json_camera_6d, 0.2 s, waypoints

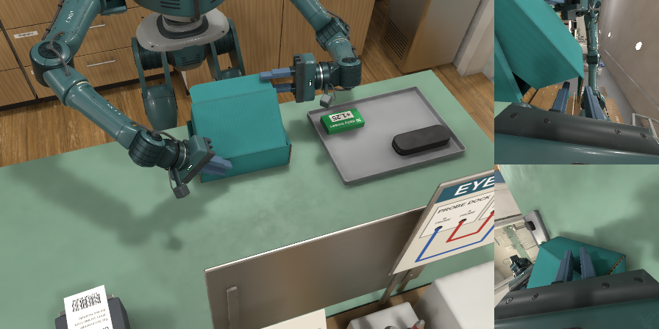R -56 8 1091, 72 19 67, -62 61 49, 14. L 44 -200 1126, -99 12 -5, -6 -75 -66, 27. Base. Camera 926, 0 -61 -79
{"right": {"position": [-0.056, 0.008, 1.091], "rotation": [0.311, 0.770, -0.558, -0.621, 0.609, 0.494], "gripper": 0.014}, "left": {"position": [0.044, -0.200, 1.126], "rotation": [0.116, 0.651, -0.750, -0.057, -0.749, -0.660], "gripper": 0.027}, "base": [0.000, 0.000, 0.000]}

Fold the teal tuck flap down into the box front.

{"right": {"position": [-0.056, 0.008, 1.091], "rotation": [0.311, 0.770, -0.558, -0.621, 0.608, 0.494], "gripper": 0.014}, "left": {"position": [0.074, -0.208, 1.125], "rotation": [0.084, 0.630, -0.772, -0.101, -0.766, -0.635], "gripper": 0.042}, "base": [0.000, 0.000, 0.000]}
